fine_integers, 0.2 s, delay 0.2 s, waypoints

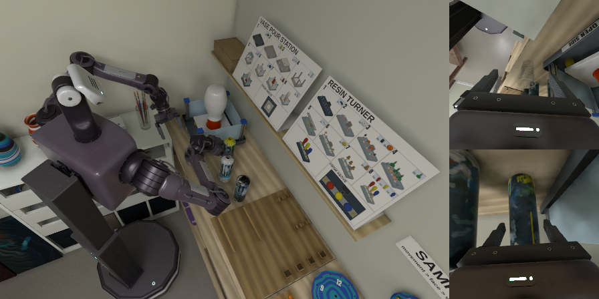R 581 -253 118, 65 -44 -62, 56 83 0, 82. L 481 30 162, -18 -47 -86, 97 -22 -8, 110. Base. Camera -220 -591 1174, 58 25 -78, 50 -86 9
58078,-25310,11781,6566,21583,-3218,8194,48076,2997,16166,21755,17656,-6520,11000,0,0,0

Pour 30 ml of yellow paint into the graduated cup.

59839,-26557,9993,6554,21564,-3207,8194,48074,2996,16164,21619,17765,-6660,11000,-7,-4,-3
